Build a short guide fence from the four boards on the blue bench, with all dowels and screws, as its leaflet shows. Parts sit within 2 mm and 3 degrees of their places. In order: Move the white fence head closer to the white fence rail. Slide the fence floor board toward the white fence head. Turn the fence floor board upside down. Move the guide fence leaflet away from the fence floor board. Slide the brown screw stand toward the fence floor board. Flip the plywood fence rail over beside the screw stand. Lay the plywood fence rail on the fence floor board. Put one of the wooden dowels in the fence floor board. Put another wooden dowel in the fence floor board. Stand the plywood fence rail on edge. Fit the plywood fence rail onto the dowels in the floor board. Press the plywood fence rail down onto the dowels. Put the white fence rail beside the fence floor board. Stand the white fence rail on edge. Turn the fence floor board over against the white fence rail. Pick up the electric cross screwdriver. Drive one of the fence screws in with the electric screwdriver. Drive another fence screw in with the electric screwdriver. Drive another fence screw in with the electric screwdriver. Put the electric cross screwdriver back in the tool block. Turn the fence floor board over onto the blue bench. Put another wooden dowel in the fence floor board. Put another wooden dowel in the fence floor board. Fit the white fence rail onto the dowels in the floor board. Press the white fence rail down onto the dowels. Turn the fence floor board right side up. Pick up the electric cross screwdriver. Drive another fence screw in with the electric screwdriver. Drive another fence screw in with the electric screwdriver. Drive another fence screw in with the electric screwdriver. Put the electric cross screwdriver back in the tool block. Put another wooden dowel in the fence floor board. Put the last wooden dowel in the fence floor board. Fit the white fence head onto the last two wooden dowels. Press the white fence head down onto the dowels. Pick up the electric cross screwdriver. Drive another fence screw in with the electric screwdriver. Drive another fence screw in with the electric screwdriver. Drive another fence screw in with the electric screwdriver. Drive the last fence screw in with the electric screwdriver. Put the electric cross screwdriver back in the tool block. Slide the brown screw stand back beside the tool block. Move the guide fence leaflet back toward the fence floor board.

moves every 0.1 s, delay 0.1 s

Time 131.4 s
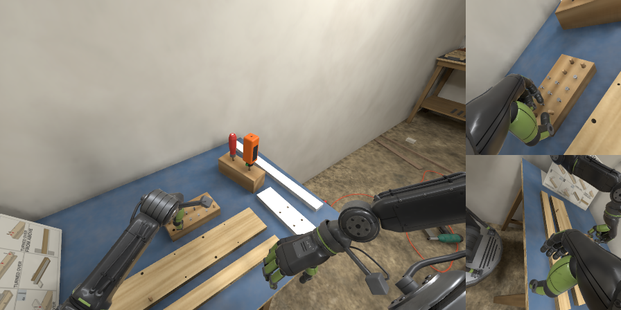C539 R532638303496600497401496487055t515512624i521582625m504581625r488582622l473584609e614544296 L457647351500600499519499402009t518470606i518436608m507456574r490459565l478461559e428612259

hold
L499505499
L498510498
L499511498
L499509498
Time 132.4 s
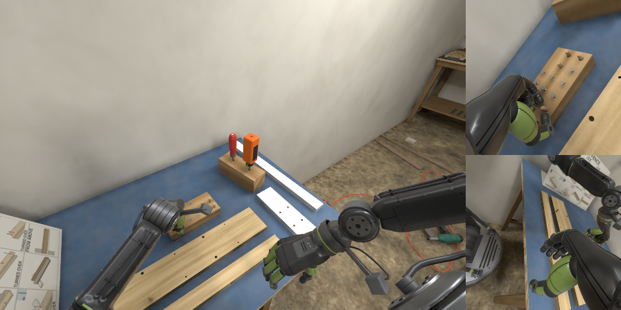C539 R532638303496600497401496487055t515512624i521582625m504581625r488582622l473584609e614544296 L457654351500600500519500402009t518470606i518436608m507456574r490459565l478461559e428614258

Lt500495500i500505500
hold
Li501505500
Li501505500
Lt500499500i501505500
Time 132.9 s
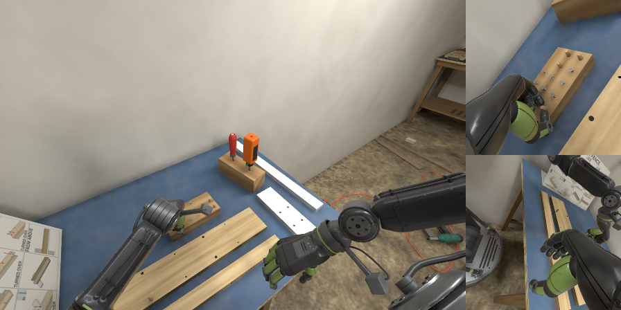C539 R532638303496600497401496487055t515512624i521582625m504581625r488582622l473584609e614544296 L457654351500600500519500402002t518466606i518441608m507456574r490459565l478461559e428614258

Lt500499500i500505500
Lt500498500i500505499
Lt500500499i500502498m500500499
Lt501497498i501503497m500500497r500500498l501500498
Lt501497497i501503497r500500497
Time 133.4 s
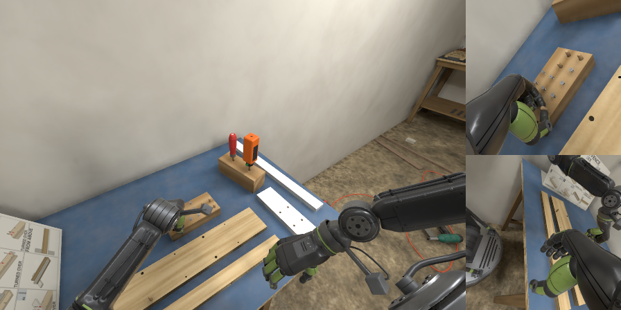C539 R532638303496600497401496487055t515512624i521582625m504581625r488582622l473584609e614544296 L457654351500600500519500402000t517465606i519446608m507456574r490459565l478461559e428614258

Lt501495498i501504499m500500497l501500497
Lm500500497r500500497
Lt500496499m500500497r500500497l501500498
Li500505498m500500497l500500498
Lt500496498m500500497r500500497l500500498
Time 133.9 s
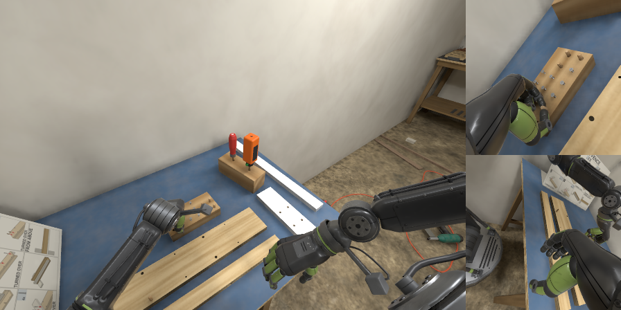C539 R532638303496600497401496487055t515512624i521582625m504581625r488582622l473584609e614544296 L457654351500600500519500402000t518464606i519446608m507456569r490459561l479460555e428614258

hold
Lm500500497r500499497l500499498
hold
L500499498m500500497r500499498l500499498
hold
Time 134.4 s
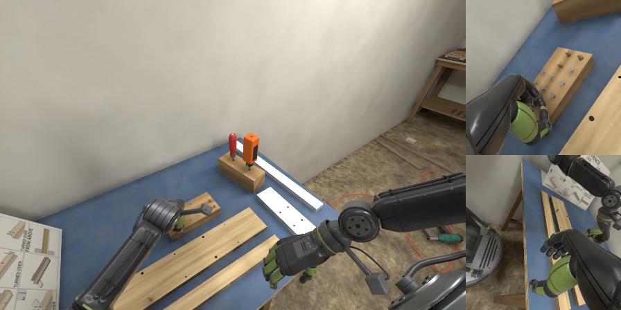C539 R532638303496600497401496487055t515512624i521582625m504581625r488582622l473584609e614544296 L457654351500600500519500402000t518465606i519446608m507456565r490459557l479459553e428614258

hold
Lm500499499r500499499l500499499
hold
hold
L500493499
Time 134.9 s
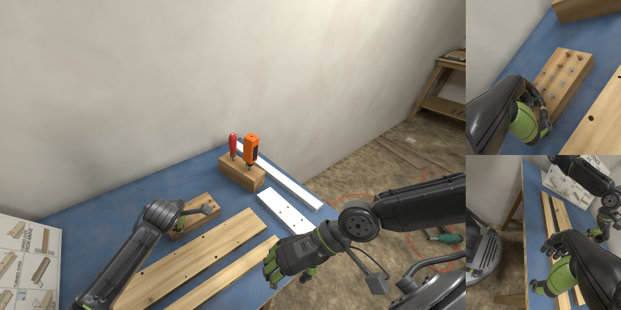C539 R532638303496600497401496487055t515512624i521582625m504581625r488582622l473584609e614544296 L457654351500600500519500402000t518465606i519446608m507455563r490458556l478458551e428614257

L500488499
L500483499
L500479499
L499467499
L500459498500501500500
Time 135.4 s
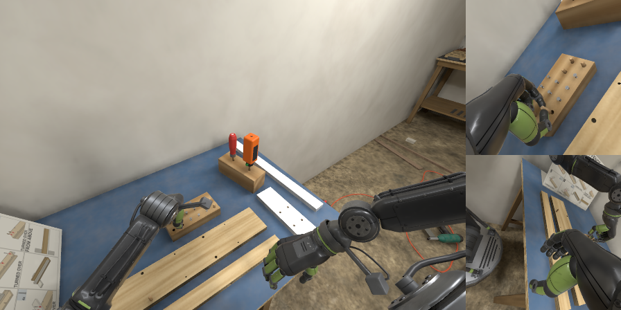C539 R532638303496600497401496487055t515512624i521582625m504581625r488582622l473584609e614544296 L457646351500600500519500402000t517465606i519446608m507455563r490458556l478458551e428613259

L506471494500504500500
L512489488500509500500
L518498483500513500500e494503494
L522499480500516500500
L524499479500517500500
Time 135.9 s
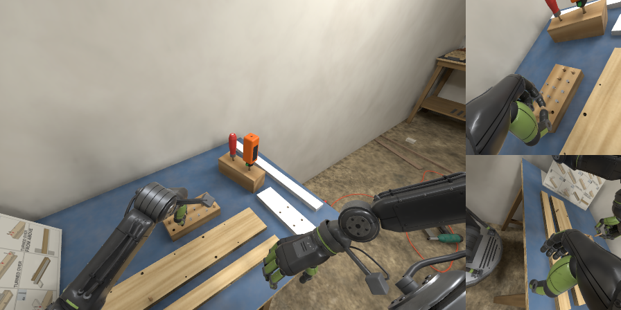C539 R532638303496600497401496487055t515512624i521582625m504581625r488582622l473584609e614544296 L463636346500600500504500400000t517465606i519446608m507455563r490458556l478458551e425611259

L524500478500517499500
L524500478500518499500
L524500479500518500500
L523501480500517500500
L521506481500516500500
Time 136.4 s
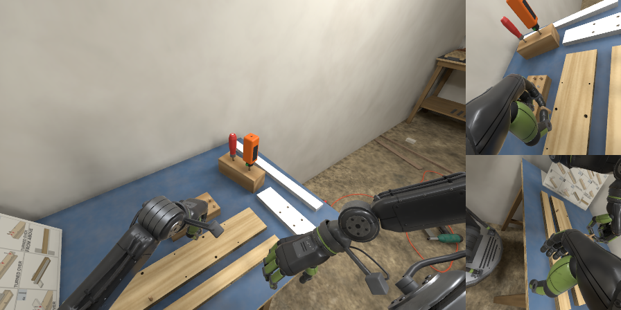C539 R532638303496600496401496487055t515512624i521582625m504581625r488582622l473584609e614544296 L476637335500600500472500404000t517465606i519446608m507455563r490458556l478458551e424614256

L518519483500511499500
L516530485500506499500
L511531489
L506525493
L502513497
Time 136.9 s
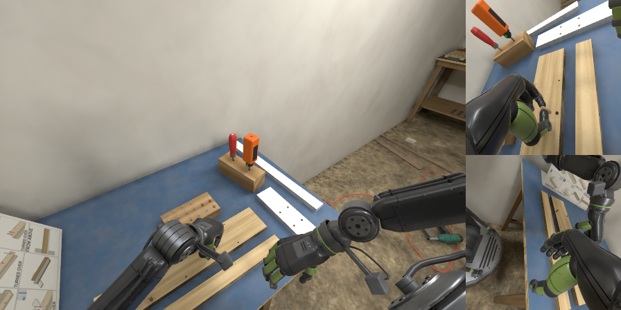C539 R532638303496600497401496487055t515512624i521582625m504581625r488582622l473584609e614544296 L485649328500600500458500409000t517465606i519446608m507455563r490458556l478458551e425618251

hold
L499499499
hold
L500499499
L500503500501500498500
L499507500503500496500
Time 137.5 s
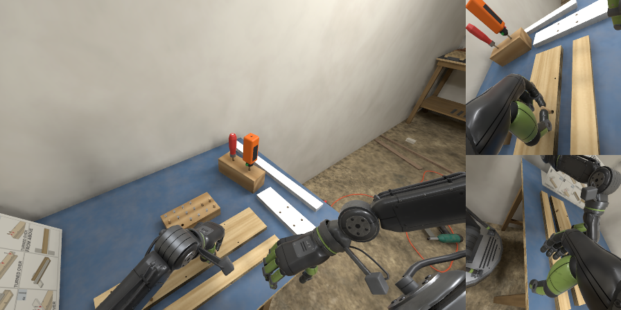C539 R532638303496600497401496487055t515512624i521582625m504581625r488582622l473584609e614544296 L485652328501600501458501409000t517465606i519446608m507455563r490458556l478458551e426620249

L498507499
L499504499501500498500
L500503499
L500502499
L500501499
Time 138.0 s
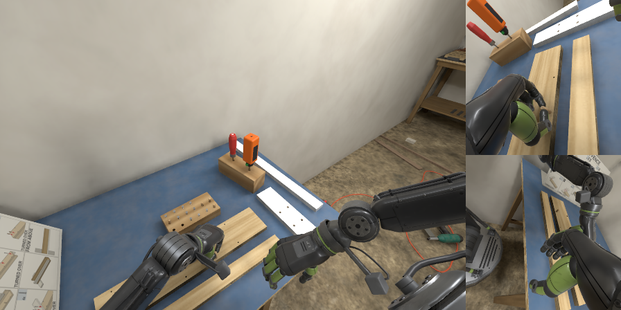C539 R532638303496600497401496487055t515512624i521582625m504581625r488582622l473584609e614544296 L485655328505600503458505409000t517465606i519446608m507455563r490458556l478458551e425621247

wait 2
Lt502488494i503511492m500500502r499500501l501501501
Lt503477486i505520483r500500502l501501502
L499502499t505469477i507527474r500500501l501500501
L500504499t505469476m499500500r500499500
L500506499i508528473m500500499r500499499l500499499
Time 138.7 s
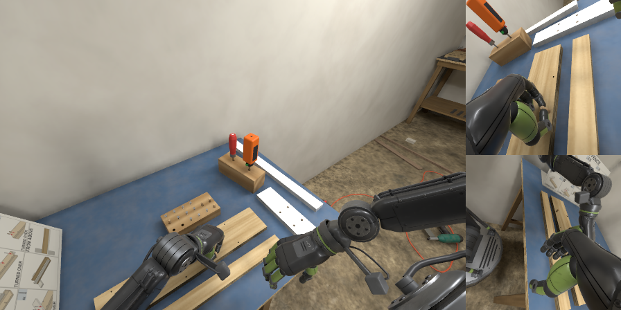C539 R532638303496600497401496487055t515512624i521582625m504581625r488582622l473584609e614544296 L485656328505600503458505409000t517464606i519446608m507455564r490458558l479459552e425621247

L500508499
L500510499m500500499r500500499
L500511499
L500512500
L500513500
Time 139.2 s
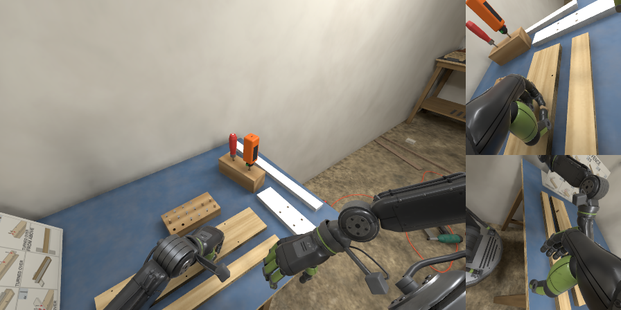C539 R532638303496600497401496487055t515512624i521582625m504581625r488582622l473584609e615544297 L485657329505600504458506409000t517463606i519445608m506455563r490457556l478458551e426622247

L500513500
hold
hold
hold
hold
L500506499
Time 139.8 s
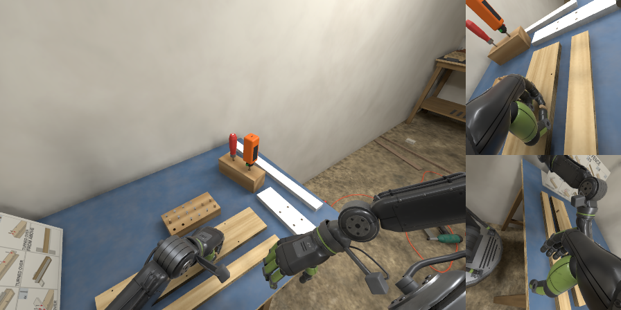C539 R532638303496600497401496487055t515512624i521582625m504581625r488582622l473584609e615544297 L485658329505600504458506409000t517463605i519445608m506455563r490457556l478458551e426622247

L500503499
L500499500
L499497500
L499496500
hold
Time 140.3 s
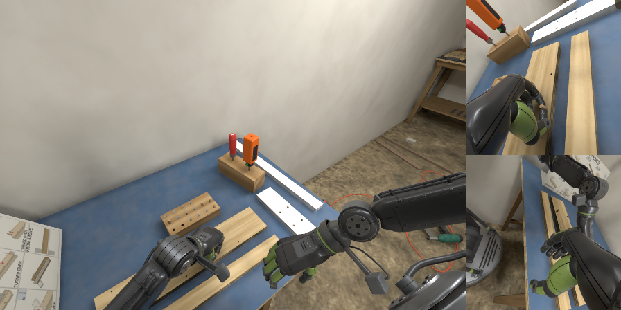C539 R532638303496600496401496487055t515512624i521582625m504581625r488582622l473584609e614544296 L485658328505600503458504409000t517462606i519445608m506455563r490457556l478458551e426622246

hold
hold
L500499499
L500501499t505477482i506525480
Lt501491495i502510495
Lt500501500i500499500
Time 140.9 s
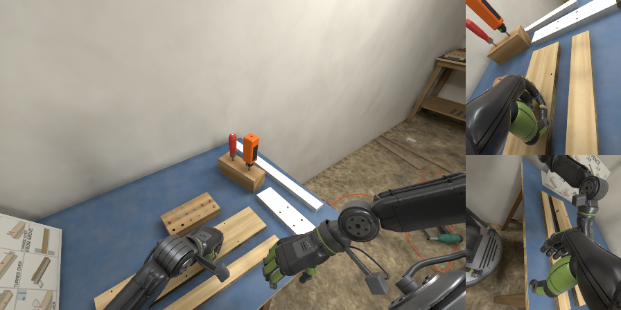C539 R532638303496600497401496487055t515512624i521582625m504581625r488582622l473584609e614544296 L485658328505600503458505409000t517462606i519445609m506455563r490457556l478458551e426622246

Lt500503500i500497500
Lt500505500i499494500
Lt501509500i499491499m500501505r500501502l500502503
Lt501507500i499493499m500500506r500502506l500501503
Lt501503500i500497499m500500506r500501505l501502505
L499498499m500500506r500501503l500501502
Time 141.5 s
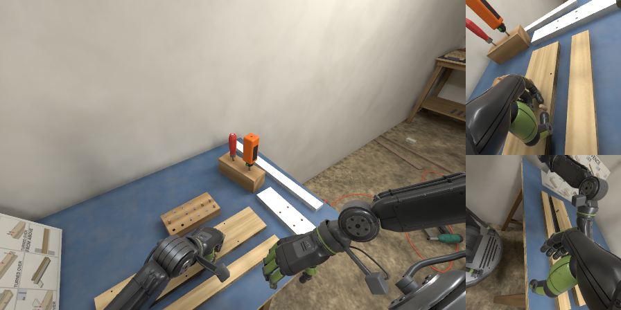C539 R532638303496600496401496487055t515512624i521582625m504581625r488582622l473584609e614544296 L485658328505600503458505409009t517470606i518436608m506456567r490459559l478460553e426622246

L499492499i500501500m500501505r500500502l500500502
L499483499r500500502l500500502
L500475499m500500502r500500502e496493509
L500470499r500500502
L500464499r500500502l500500502
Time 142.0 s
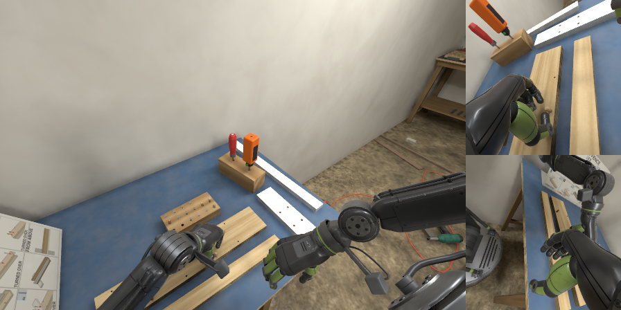C539 R532638303496600497401496487055t515512624i521582625m504581625r488582622l473584609e614544296 L485652328505600503458505409008t518470606i518436608m506457574r490459563l478460557e425620247

L500461499
L499474499
L499490498r500501501l501501501
hold
hold
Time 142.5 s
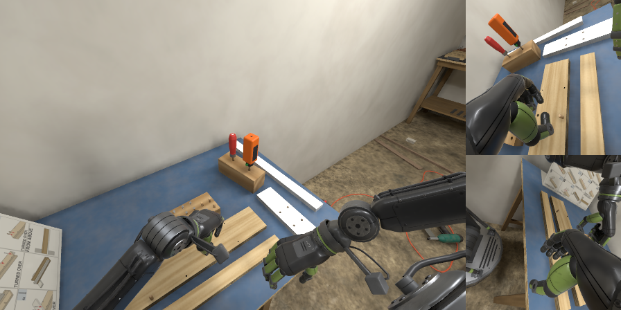C539 R532638303496600497401496487055t515512624i521582625m504581625r488582622l473584609e614544296 L485638328505600503458505409008t518470606i518436608m506456574r490459565l478460559e423617252

L498491499
L498485498
L499487498
hold
hold
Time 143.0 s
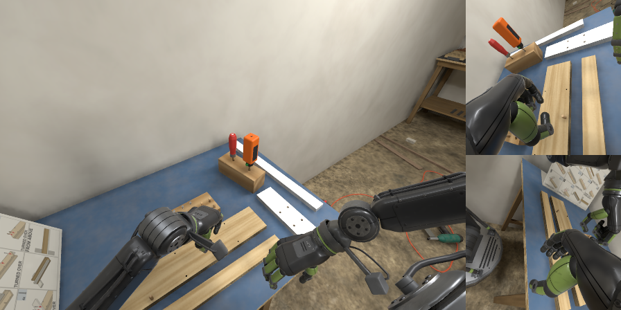C539 R532638303496600497401496487055t515512624i521582625m504581625r488582622l473584609e614544296 L484634328505600503458505409008t518470606i518436608m506456574r490460566l479461560e423615253

hold
Le507505497
Le520513492
L500499499e530518488
Le535518487
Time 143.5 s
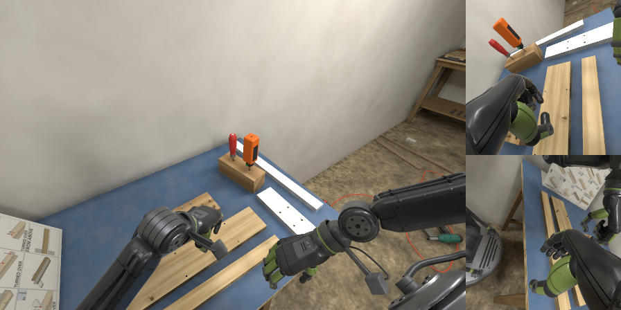C539 R532638303496600497401496487055t515512624i521582625m504581625r488582622l473584609e615544296 L485634328505600503458505409008t518470606i518436608m506456574r490460566l479461560e427618252

L499499499e538516488
Le538513489
Le526507493
hold
hold
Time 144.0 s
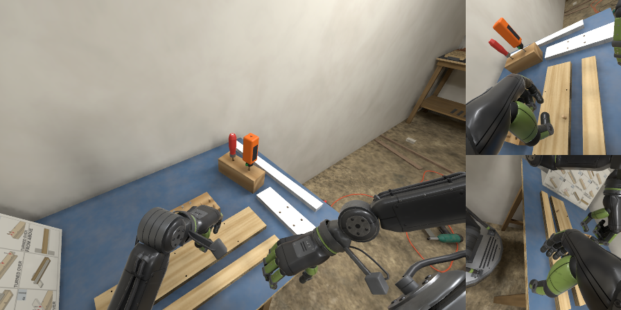C539 R531638303496600497401496487055t515512624i521582625m504581625r488582622l473584609e614544296 L484634328505600503458505409008t518470606i518436608m506456574r490460566l479461560e444625246

hold
hold
R497500498
R493500498499500500500
R489500498
R486501500
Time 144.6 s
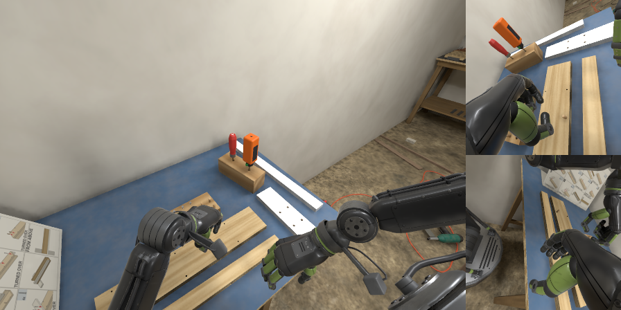C539 R530638303496600496401495487055t515512624i521582625m504581625r488582622l473584609e614546296 L484634328505600503458505409008t518470606i518436608m506456574r490460566l479461560e445625246

R484501502500502499500
R482501506500505498500
R481501511502508499500
R480500517504512499500e498536499
R481497524505517499500e498541494
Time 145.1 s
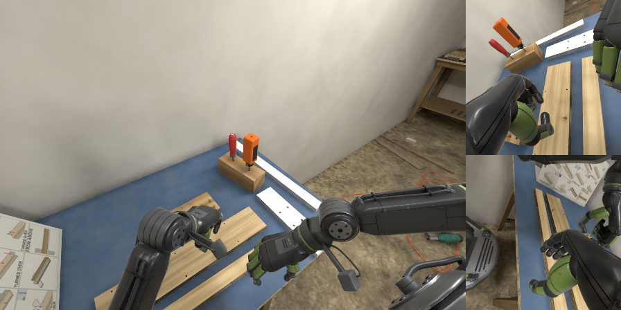C539 R522639306497600496400497494055t515512624i521582625m504581625r488582622l473584609e614561298 L484634328505600503458504409008t518470606i518436608m506456574r490460566l479461560e445625246

R484495530505523501500e497541490
R488492537506527503500e494538489
R493489540507531504500e494537487
R498486541507533506500e494535484
R504485540506534507500
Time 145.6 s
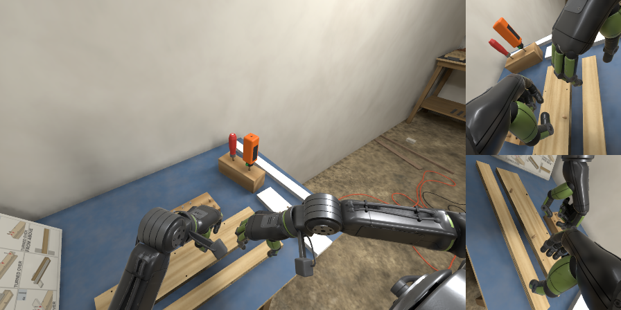C539 R515636324496600507407493537055t515512624i521582625m504581625r488582622l473584609e612583293 L484634328505600503458504409008t518470606i518436608m506456574r490460566l479461560e445625246

R510485537505533508500
R514486532505530508500
R515488525504525507500e495518486
R513490518504519506500e497512490
R508493511503512504500e498508493
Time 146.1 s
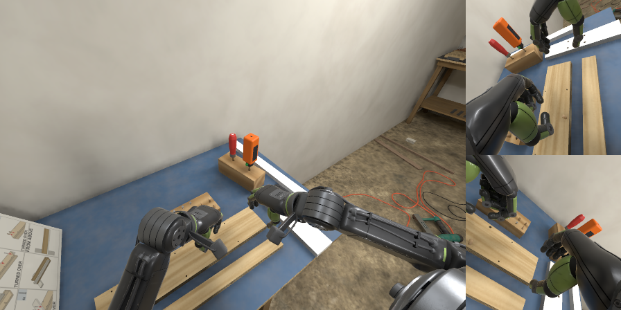C539 R520630344489598519445478580055t515512624i521582625m504581625r488582622l473584609e608598284 L484634328505600503458505409008t518470606i518436608m506456574r490460566l479461560e445625246

R504496504501506502500
hold
hold
hold
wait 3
R500498498
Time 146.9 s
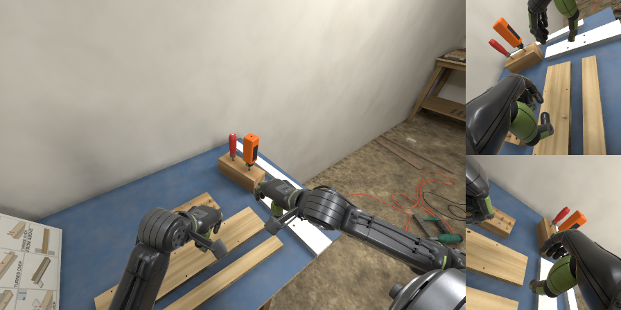C539 R523628347488597523455474586055t515512624i521582625m504581625r488582622l473584609e608600283 L484634328505600503458504409008t518470606i518436608m506456574r490460566l479461560e445625246

hold
R499499498
hold
B499500500
B492499504
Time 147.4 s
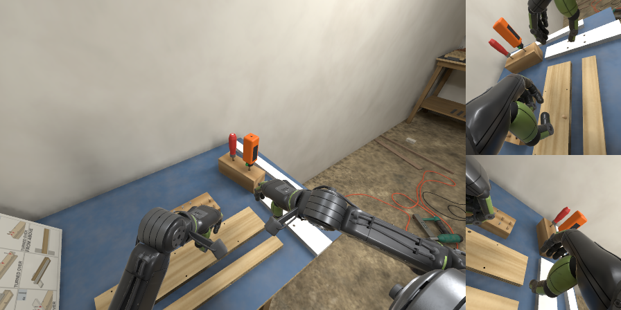C539 R523628347488597523455474586055t515512624i521582625m504581625r488582622l473584609e608600283 L484634328505600503458504409008t518470606i518436608m506456574r490460566l479461560e445625246

B478498511
B463497519
R503496493501500500500 B452496524
B445495527
B445495528
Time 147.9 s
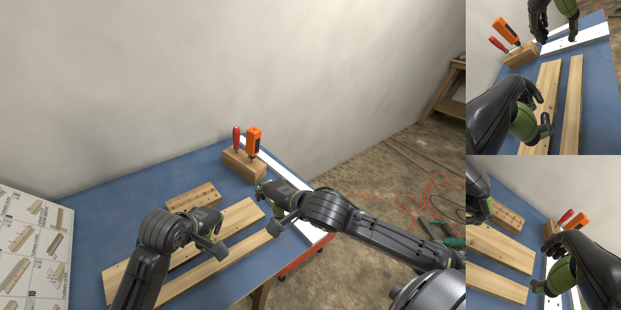C539 R523628346488597523455474586055t515512624i521582625m504581625r488582622l473584609e608599282 L485634327505600503458505409008t518470606i518436608m506456574r490460566l479461560e444626248

B450495525
B460496520
B474498514
B489499506
hold
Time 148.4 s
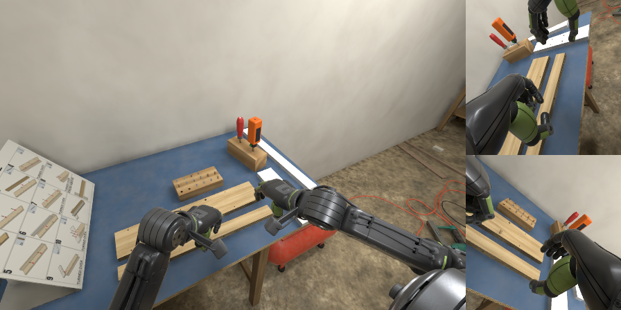C539 R522628348488596523455474586055t515512624i521582625m504581625r488582622l473584609e606600285 L484634329504600503458505409008t518470606i518436608m506456574r490460566l479461560e443626249

hold
hold
hold
hold
R500498498
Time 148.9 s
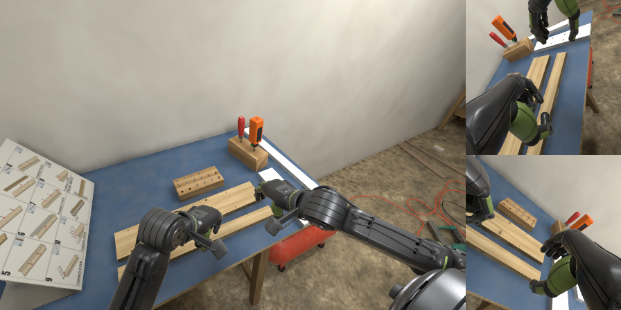C539 R523628347488597523455474586055t515512624i521582625m504581625r488582622l473584609e608600282 L484634328505600503458504409008t518470606i518436608m506456574r490460566l479461560e445625246

hold
hold
hold
hold
Lt512494503i500495503m500501504r500500501
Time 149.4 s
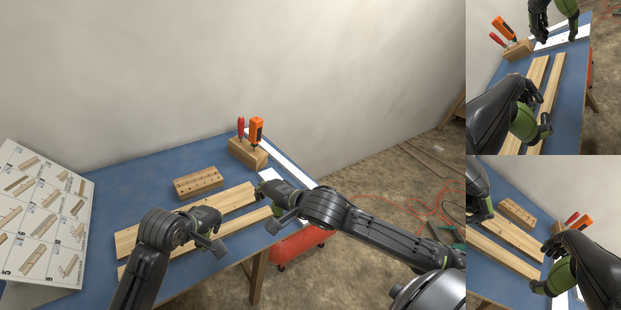C539 R523628347488597523455474586055t515512624i521582625m504581625r488582622l473584609e608600282 L484634328505600503458504409008t518470606i518436608m506456574r490460566l479461560e445625246

Lt535478500i498465510m498491530r499500517l500501504
Lt546460489i501439503m496449551r496473548l496493528
Lt536447475i508432487m498404533r492421547l488459544
Lt509445467i509457483m500404502r493402518l477425526
Lt491460473i508483489r496423488l481426501
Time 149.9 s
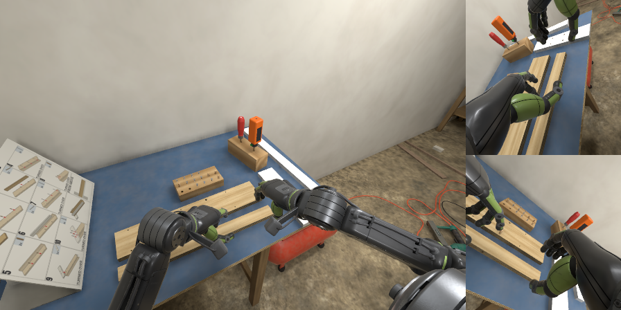C539 R523628347488597523455474586055t515512624i521582625m504581625r488582622l473584609e608600283 L484634328505600503458504409031t568426594i521370609m503389626r485414622l469444599e445625246

Lt486479486i504494494m501480487r500467482l495453483
Lt495499501i498506506m500499499r500490491l500488492
Lt497514510i491537523m499536517r500517511l502503502
Lt491529514i491572527m500586505r504570513l507539515
Lt479541509i495580516m502595470r507597481l515572496
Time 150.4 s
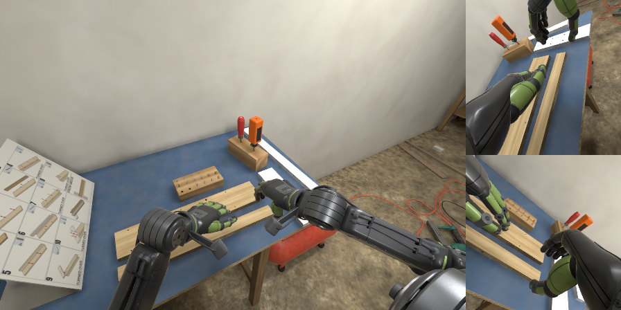C539 R523628347488597523455474586055t515512624i521582625m504581625r488582622l473584609e608600283 L484634328505600503458505409012t556404581i520380617m504373620r483369609l460385593e445625246

Lt468546496m503566453r507577454l516570469
Lt476533496i500524497m502523463r504533452l506542457
Lt485517495r501505476
Lt493506498i500502500m500501494r500500492l504500490
Lt496503498i501505499m500500496r500500497l502500497
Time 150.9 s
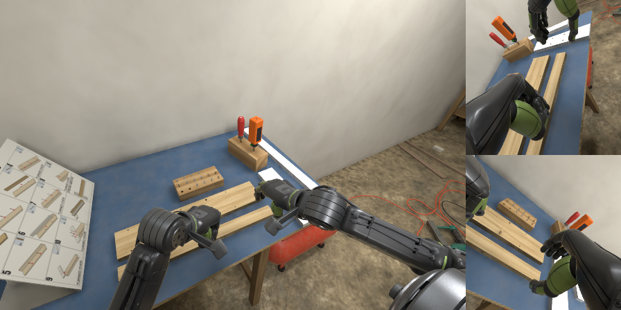C539 R523628347488597523455474586055t515512624i521582625m504581625r488582622l473584609e608600283 L484634328505600503458505409000t524453582i517447626m506456578r490460568l476462562e445625246

Rt516506501i501510500m500504501r500501500 Ll501500498
Rt542530493i502529495m500520502r499511500l499503499 Li500503499
Rt554553477i504547484m500545496r498532496l495515495
Rt538569460i505548475m501560481r496551485l491526488
Rt505566454i504529481m501550476r496546480l490532480
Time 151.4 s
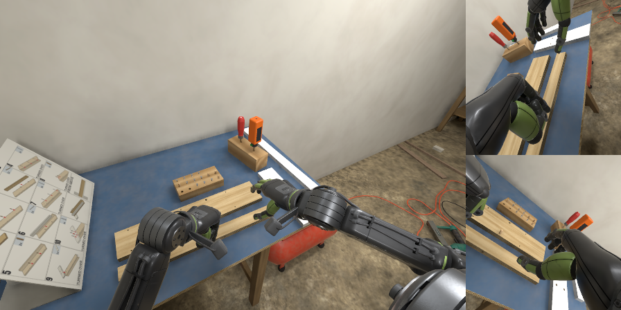C539 R523628347488597523455474586054t564547614i523619617m504613626r486603621l470592607e608600283 L484634328505600503458504409000t521456581i517452625m506456575r490460566l478462559e445625246

Rt486545468i502513490r497527484
Ri501506494m500507494r499510492
Rt493505499i497494506m500491507r499505496l498505495
Rt497487509i491464523m499452521r500481512l499494504
Rt491471514i491430528m500409502r504428514l504463516
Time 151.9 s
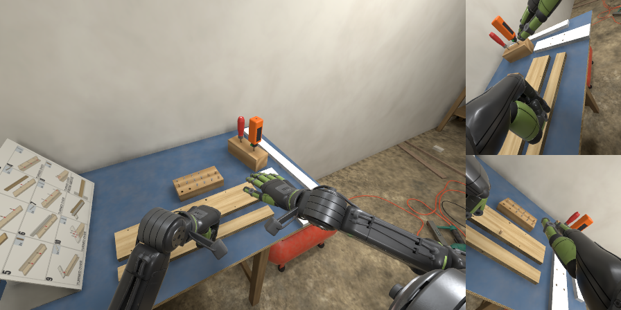C539 R523628347488597523455474586024t558602576i525637604m504645610r482642602l461621588e608600283 L484634328505600503458504409000t521456581i517452625m506456575r490460566l478462559e445625246

Rt478458509i495419516m501409469r507402481l513427500
Rt468456497i499440502m503441453r507424452l516428469
Rt475467495i500471496r504467453l508455461
Rt485481494m501496488
Rt494495496i500497499m500499494r500499493l504499492
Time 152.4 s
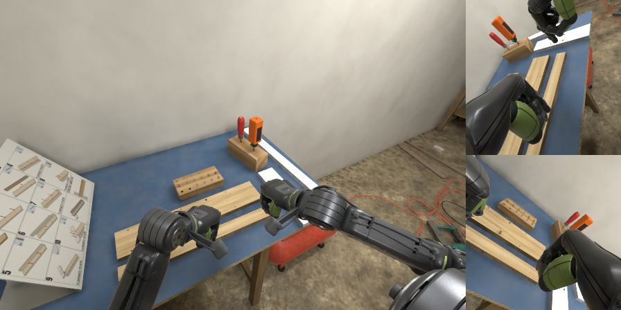C539 R523628347488597523455474586000t526549584i517551625m506544579r490540571l476538567e608600283 L484634328505600503458504409000t521456581i517452625m506456575r490460566l478462559e445625246

R500499500t497498498m500500496r500500496l501500495 L498499498
R501500503496500500500t498498499i500498499l501501495 L490499497498496498500e491499501
R503501507492501500500 L481500496495492497500e480497502
R505502511489501500500i500498500 L471500496493489495500e472495502
R506502513487501500500i500500501 L465500495491487494500e467493500
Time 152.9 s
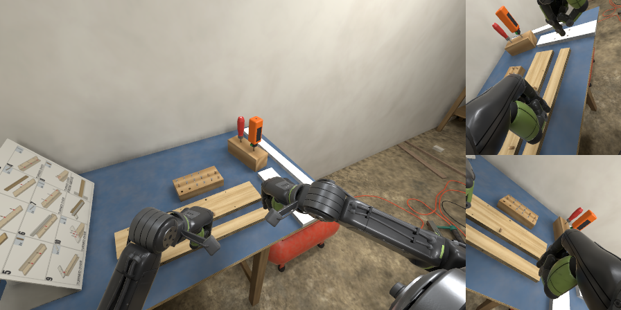C539 R524629349488598515456481588000t521544581i517548624m506544575r490540566l478539560e608598285 L479635327508600498466501406000t521456581i517452625m506456575r490460566l478462559e440625246

R506502515486502500500 L462500494490486494500e464492499
R507502515486502501500 L462500493490486494500e463490498
R508502514485502501500 L463500493490486493500e464489497
R508502514485502500500 L463500493490486493500e464487496
R507503515486502500500 L462500493490486494500e469488494
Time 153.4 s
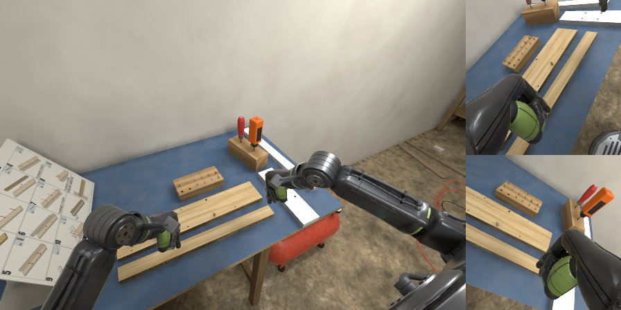C539 R528631357487598488459506591000t521544581i518546624m506544575r490540566l478539559e606592295 L460635323522596485491487401000t521456581i517452625m506456575r490460566l478462559e421621245

R506503515486501501500 L462500493491486494500e478492493
R507503514486501501500 L462500493491486494500
R508503514486502500500 L462501493490486494500
R507503514486502500500 L463501493490486494500
R506503514486502500500 L463500493490486494500
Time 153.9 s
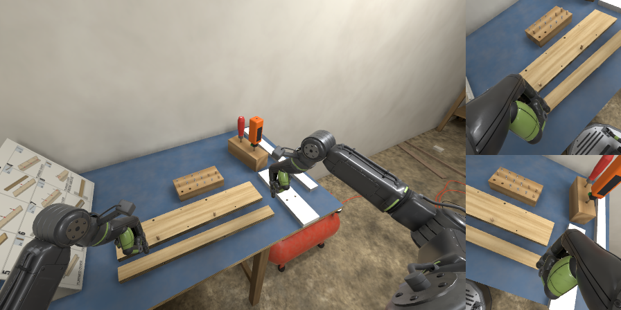C539 R532633364486592462461530587000t521544581i518546624m506544575r490540566l478539559e599593304 L440635319539589476514469406000t521456581i517452625m506456575r490460566l478462559e410617240

R506504513486501500500 L462500493490486494500
R506506513486501500500 L462501493490485494500
R507509512487502500500 L464503492491485494500
R506512512489502500500 L466507493491487494500
R506522511493501500500 L471521493493491496500
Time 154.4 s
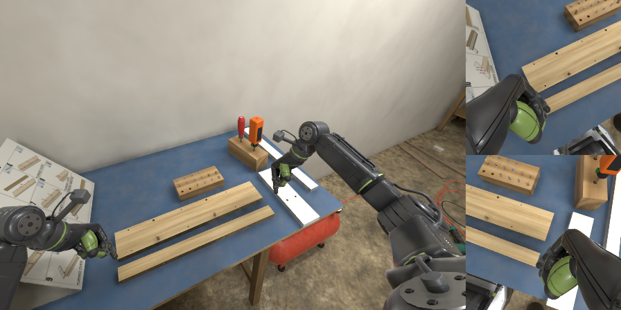C539 R535637371484578440463551577000t521544581i518546624m506544575r490540566l478539559e588595313 L421636316556579474533450420000t521456581i517452625m506456575r490460566l478462559e404614237

R506532511 L477533494497495499500
R505530508 L485534495
R503521504 L491526497
R501511501 L496514498500500500500
L499504498
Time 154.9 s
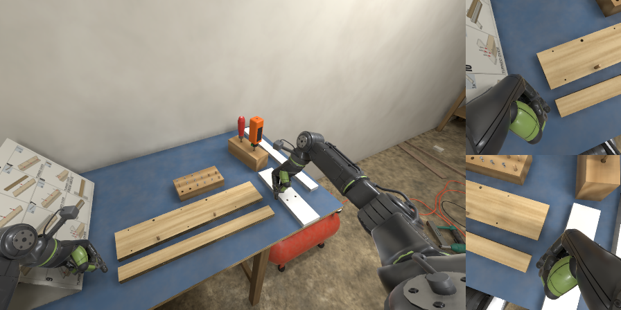C539 R538651375484576437463555575000t521544581i518546624m506544575r490540566l478539559e580597316 L412651314560576474537445425000t521456581i517452625m506456575r490460566l478462559e404615233

hold
hold
hold
Le510505504
Le520510508
L501499499e524511510
